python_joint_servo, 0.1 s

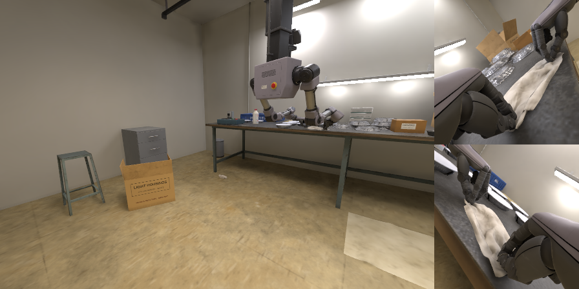R joints 22 -4 84 39 -61 -49, 630 -105 811, 29 28 -91, 66 63 41, 0, tips 17 52 120, 22 60 127, 5 46 121, -12 43 56, -28 40 51. L joints 24 -5 81 41 -60 -51, 643 87 817, 31 -32 -90, -63 63 -45, 0, tips 14 -43 125, 21 -51 126, 5 -46 124, -12 -43 55, -28 -40 50. Torso joints 417. Base. Camera -1119 -854 1037, 55 81 -21, 83 -56 -2
right.servo_j([0.386, -0.076, 1.459, 0.686, -1.072, -0.856])
right.gripper.move(0.000)
right.move_thumb(0.017, 0.052, 0.120)
right.move_index(0.022, 0.060, 0.127)
right.move_middle(0.005, 0.046, 0.121)
right.move_ring(-0.012, 0.043, 0.056)
right.move_little(-0.028, 0.040, 0.051)
left.servo_j([0.420, -0.094, 1.410, 0.718, -1.042, -0.896])
left.gripper.move(0.000)
left.move_thumb(0.014, -0.043, 0.125)
left.move_index(0.021, -0.051, 0.126)
left.move_middle(0.005, -0.046, 0.124)
left.move_ring(-0.012, -0.043, 0.055)
left.move_little(-0.028, -0.040, 0.050)
torso.move(0.417)
base.move(0.000, 0.000, 0.000)

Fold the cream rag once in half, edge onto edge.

right.servo_j([0.384, -0.076, 1.457, 0.687, -1.071, -0.856])
right.move_thumb(0.020, 0.075, 0.105)
right.move_index(0.019, 0.035, 0.116)
right.move_middle(0.005, 0.037, 0.115)
left.servo_j([0.418, -0.087, 1.411, 0.724, -1.044, -0.898])
left.move_thumb(0.021, -0.082, 0.101)
left.move_index(0.019, -0.027, 0.114)
left.move_middle(0.005, -0.030, 0.113)
left.move_ring(-0.012, -0.043, 0.056)
left.move_little(-0.027, -0.040, 0.051)
